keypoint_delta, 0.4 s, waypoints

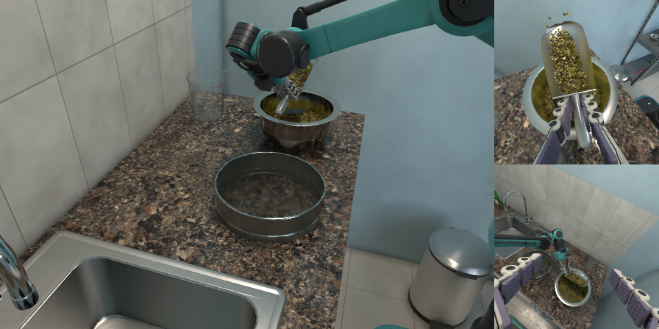R 314 22 933, -86 51 -2, -8 -9 99, 116. L 117 427 949, 46 70 55, 83 -12 -54, 16. Camera 599, 1 57 82, 100 -1 0

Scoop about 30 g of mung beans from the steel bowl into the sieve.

R500500500501500501501500501 L500501498487498512513495494
